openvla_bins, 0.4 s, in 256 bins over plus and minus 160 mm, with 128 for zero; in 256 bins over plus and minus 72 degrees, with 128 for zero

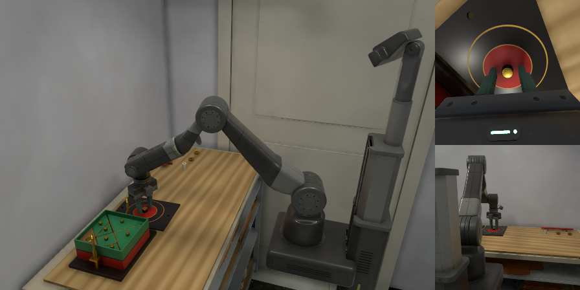R -296 255 1456, -1 90 43, 68 -31 66, 40. Base. Camera 896, 0 -90 -43

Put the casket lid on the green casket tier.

128 130 129 128 128 128 0 128 128 128
